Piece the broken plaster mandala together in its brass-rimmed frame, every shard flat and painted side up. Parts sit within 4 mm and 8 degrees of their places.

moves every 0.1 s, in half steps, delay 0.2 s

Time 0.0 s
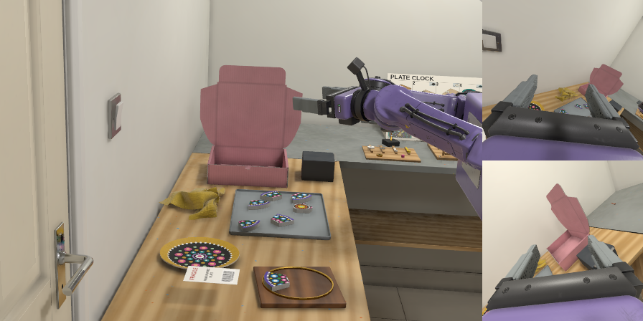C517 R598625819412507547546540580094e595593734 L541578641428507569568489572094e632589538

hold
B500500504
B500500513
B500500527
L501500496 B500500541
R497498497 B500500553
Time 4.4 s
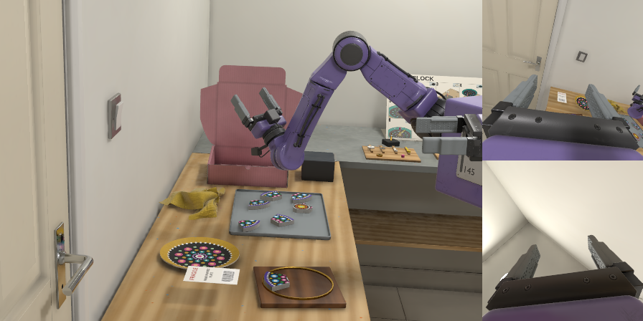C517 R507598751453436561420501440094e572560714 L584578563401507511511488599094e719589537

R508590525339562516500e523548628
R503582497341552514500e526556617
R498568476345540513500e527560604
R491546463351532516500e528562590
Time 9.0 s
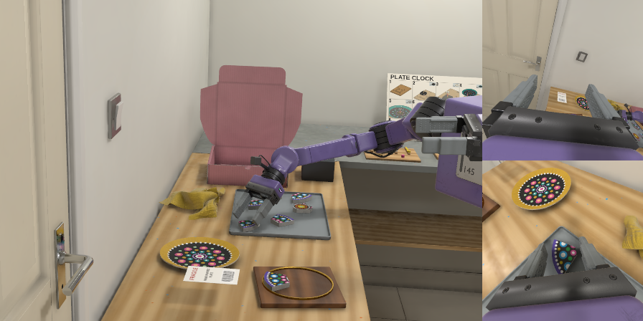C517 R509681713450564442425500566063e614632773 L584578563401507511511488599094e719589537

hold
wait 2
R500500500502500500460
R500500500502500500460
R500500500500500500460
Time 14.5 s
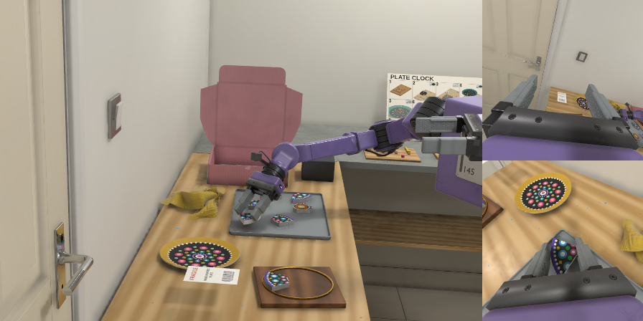C517 R509677712449564442425500566049e614631774 L584578563401507511511488599094e719589537

R501494494500504500500
R504480481500510498500e494468510
R509466461501518498500
R513458435501526498500
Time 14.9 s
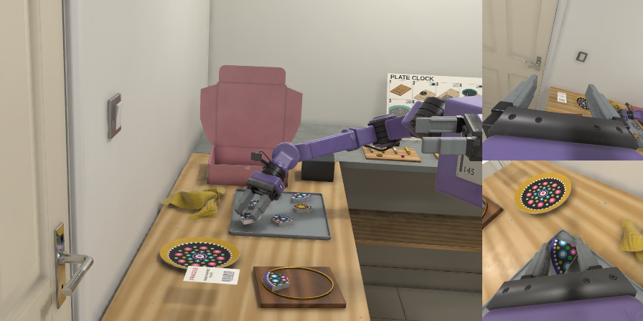C517 R508677712449564443426500567049e613627775 L584578563401507511511488599094e719589537

R520460413503532497500
R523464391503536497500
R526468380501540498500
R525472375500544498500
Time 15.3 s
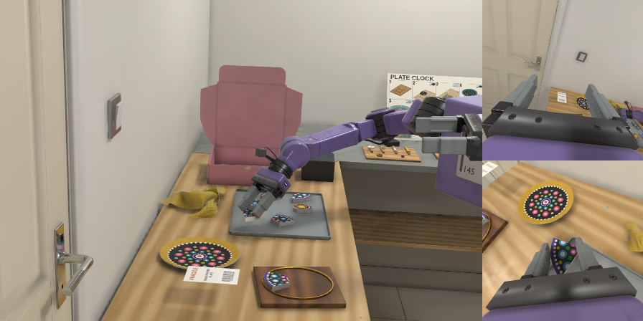C517 R511670702442566452436500577049e611622776 L584578563401507511511489599094e719589537

R526476378500544500500
R523478390500544500500e341344413
R522484394500542502500e342322374
R526490387500542500500e353332328
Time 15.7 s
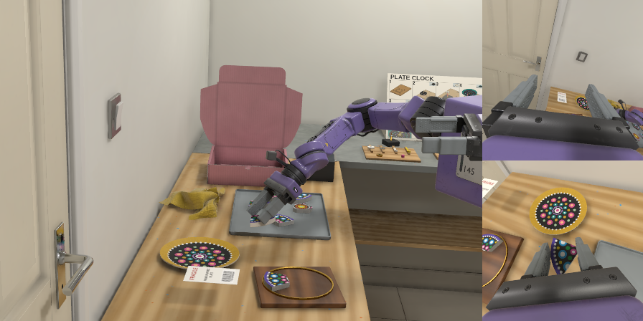C517 R515666681434567467456500590049e596615771 L584578563401507511510489599094e719589537

R529496374498542500500e375372298
R532498369498542500500
R533502366498542500500
R536506368498542500500
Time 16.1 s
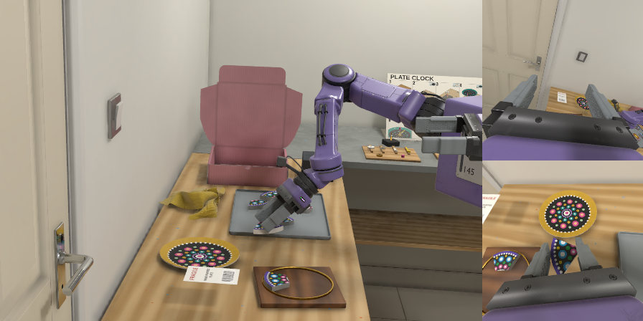C517 R519665663427567485479500598049e571588747 L584578563401507511510489599094e719589537

R536510370499542502500
R537514372500544502500
R535518374500542502500
R535522382500540502500
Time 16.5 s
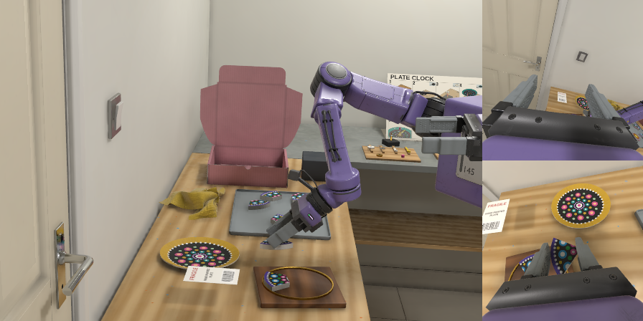C517 R524666641425566503504500600049e561582713 L584578563401507511510488599094e719589537

R531526392499536504500
R529528409499532504500
R523528424499528502500
R517530444500522502500
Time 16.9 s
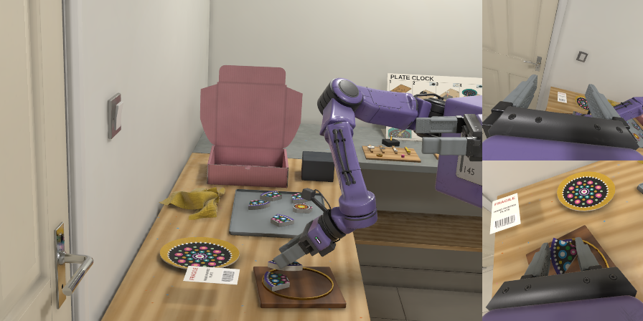C517 R529670622427565521527500596049e564587684 L584578562401507511510488599094e719589537

R511528462500518502500
R507520480
hold
R500502498
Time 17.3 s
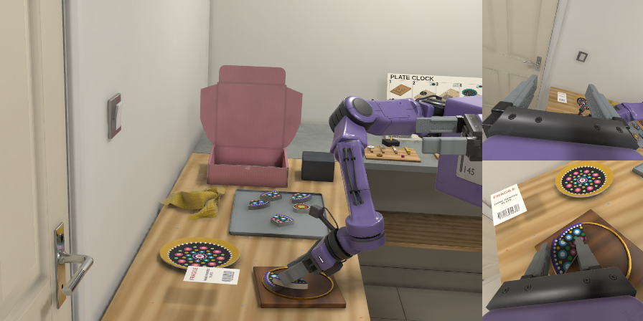C517 R532675613430564531540500592049e570596669 L584578562401507511510488599094e719589537

hold
hold
hold
hold
hold
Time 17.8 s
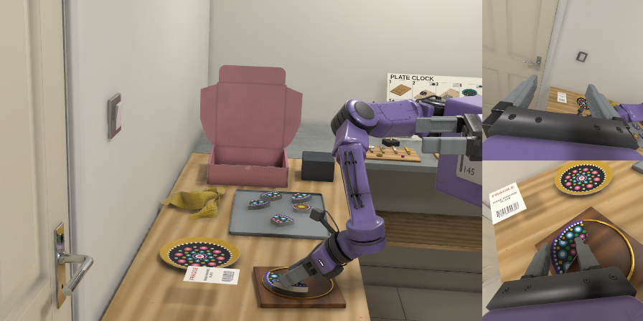C517 R532675612430564531541500591049e571597667 L584578563401507511511488599094e719589537

R498502500
R498506500
R498510500500502500500
R498510500
R499510502
R499510502
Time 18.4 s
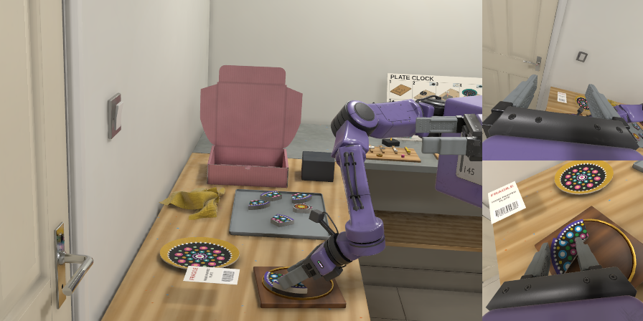C517 R532676612430564532541500591049e572598667 L584578563401507511511488599094e719589537

R499514502
R500516502
hold
hold
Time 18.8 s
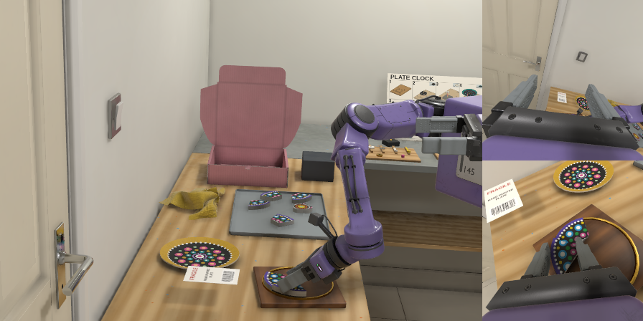C517 R531678613430564532542500591049e572599667 L584578563401507511511488599094e719589537

R500504500
hold
hold
hold
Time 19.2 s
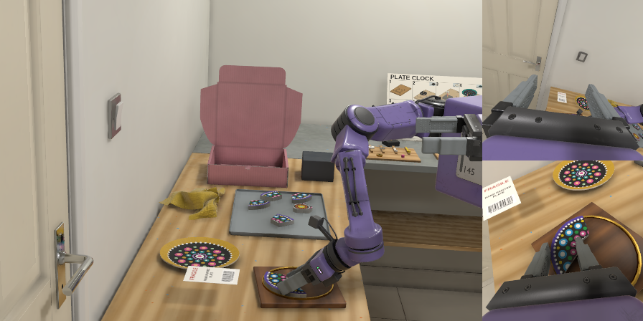C517 R532680613430564532542500591049e572600666 L584578563401507511511488599094e719589537

R500500500500500500510
R500500500500500500506
hold
hold
R500492500
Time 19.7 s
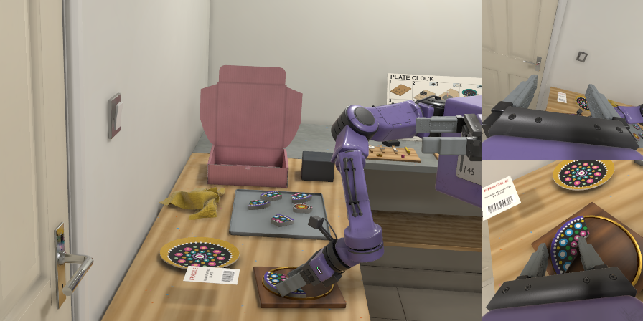C517 R532680613430564532542500591059e572601666 L584578563401507511511488599094e719589537

R500478500
R500466510500504498507
R500462527500510498500
R500466551497520497500
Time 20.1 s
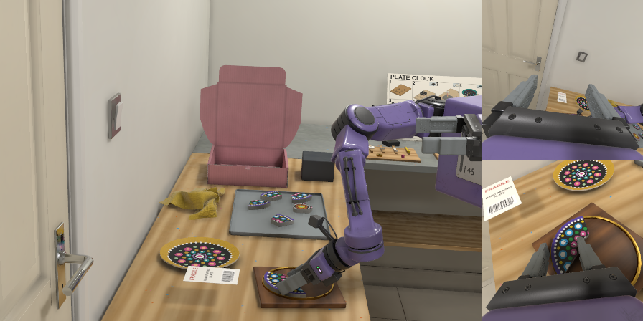C517 R532679612430564532542500591055e572600666 L584578563401507511511488599094e719589537

R500474578497530495500
R502480602494538491500
R503484621494544491500
R505486631494546491500
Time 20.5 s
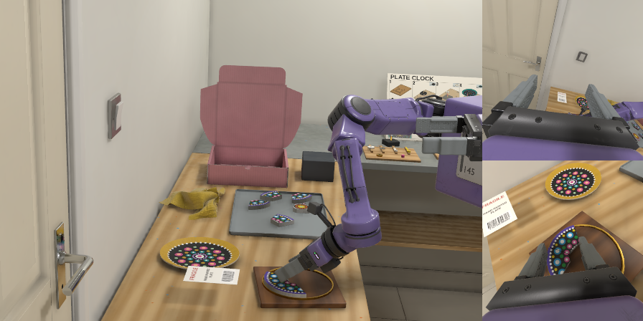C517 R532673619434565537549500587062e569595671 L584578563401507511511488599094e719589537

R506488634494548491500
R508490636494548491500
R509492638492550492500
R512494641492550494500
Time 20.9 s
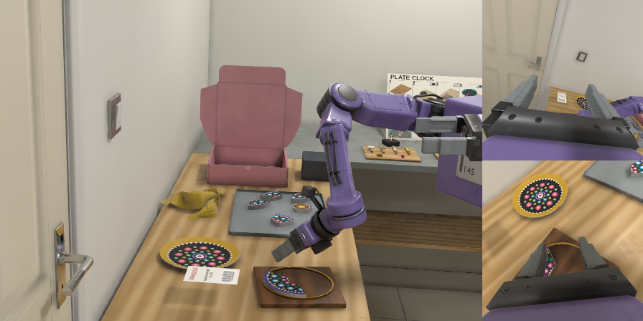C517 R532671639448570549569501572062e563590685 L584578563401507512511488599094e719589537

R512496641492548494500
R514498643492548494500
R514498643492548494500
R516498642493548496500
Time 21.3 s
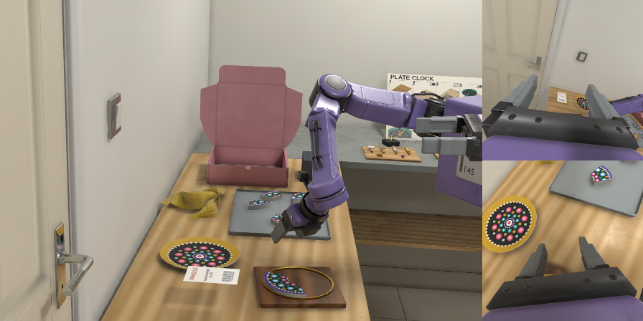C517 R534669662466575557586501551062e560588704 L584578563401507512511488599094e719589537

R518500642493546498500
R518500642493546498500
R520502641491546498500
R520500641491546498500
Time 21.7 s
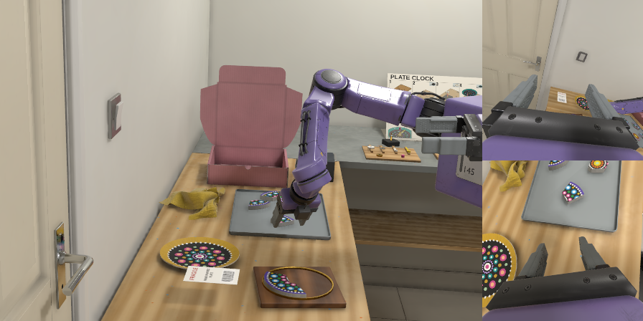C517 R536669685483578560596500526062e561588725 L584578563401507512511488599094e719589537

R521502639492544500500
R521502639494544499500
R523504638494542501500
R525506638494542501500
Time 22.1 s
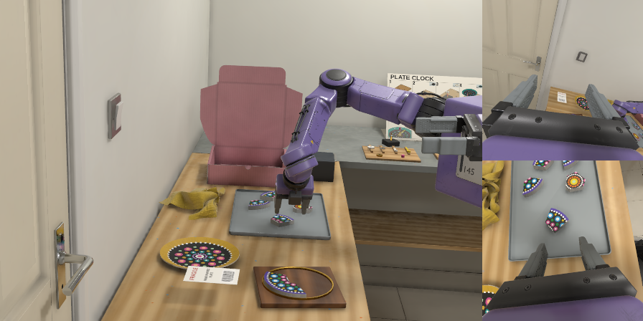C517 R540669708499582558600500501062e570591748 L584578563401507512511488599094e719589537

R526508634494540501500
R528512633494542499500
R528512633494542501500
R531512637496542501500e603556543
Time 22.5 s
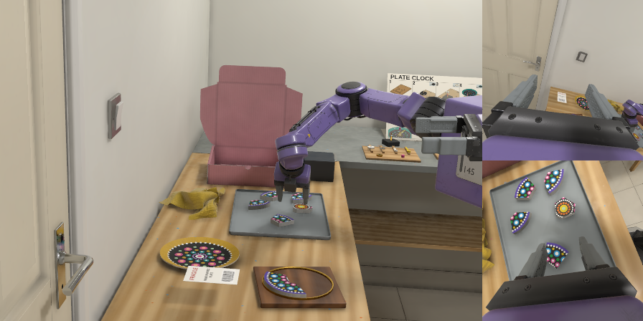C517 R543670731512584552597500477062e587605767 L584578563401507512511488599094e719589537

R532510638499540502500e593526535
R531512637499538502500
R527512629499536502500
R524516616499532502500
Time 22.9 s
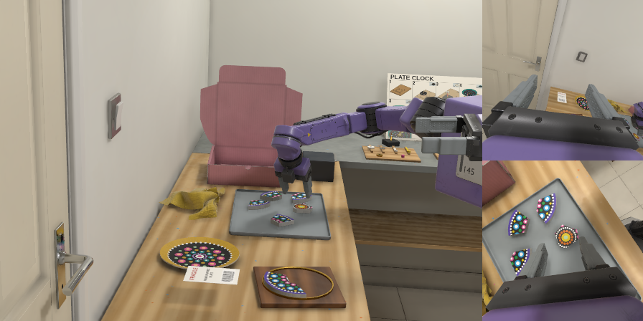C517 R548672752523587544589499455062e605618775 L584578563401507511511489599094e719589537

R522516598499528502500
R519520580499524502500
R515522560500518502500
R509520539500512502500
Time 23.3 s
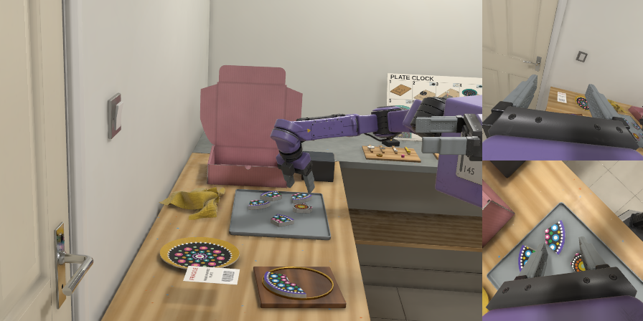C517 R552674772529588537579499439062e616621778 L584578563401507511511489599094e719588537

R505514521
hold
R500500502
hold
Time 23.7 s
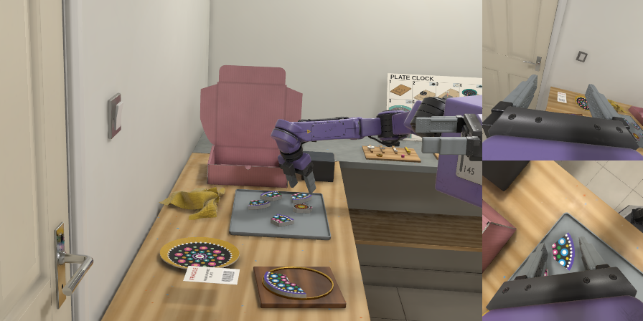C517 R554677780532588534574500432062e619624777 L584578563401507511511489599094e719588537

hold
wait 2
R500514500500502498500
R500526500
R500534500
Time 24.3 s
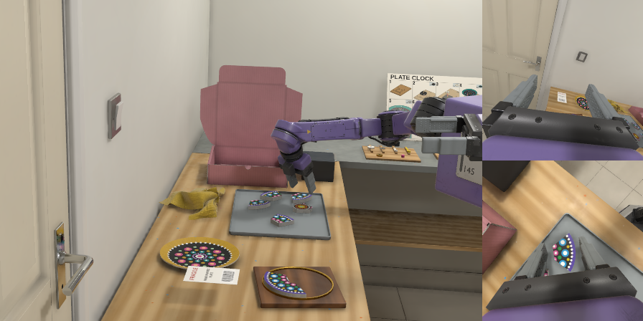C517 R554677780532588535574500432062e619624777 L584578563401507511511488599094e719588537

R500532500
R500522500
hold
hold
